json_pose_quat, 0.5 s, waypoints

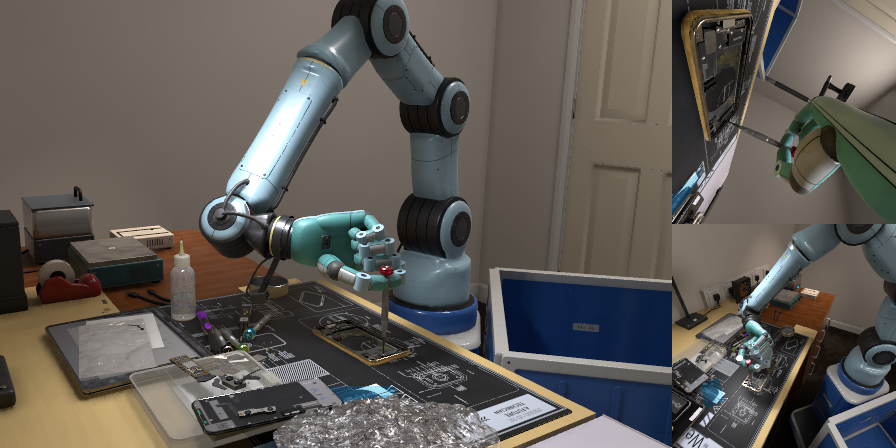R 273 509 110, -74 65 -16, -66 -75 4, 0, tips 21 45 127, 23 64 129, 8 53 75, -12 51 67, -26 49 61. Camera 180 1314 361, 21 -96 -21, -98 -21 2
{"arm": {"position": [0.273, 0.509, 0.110], "rotation": [0.216, -0.708, 0.280, 0.612], "gripper": 0.000, "thumb": [0.021, 0.045, 0.127], "index": [0.023, 0.064, 0.129], "middle": [0.008, 0.053, 0.075], "ring": [-0.012, 0.051, 0.067], "little": [-0.026, 0.049, 0.061]}}

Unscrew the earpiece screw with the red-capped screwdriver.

{"arm": {"position": [0.272, 0.510, 0.110], "rotation": [0.202, -0.714, 0.264, 0.616], "thumb": [0.024, 0.059, 0.120], "index": [0.025, 0.049, 0.120], "ring": [-0.012, 0.052, 0.066], "little": [-0.025, 0.049, 0.061]}}
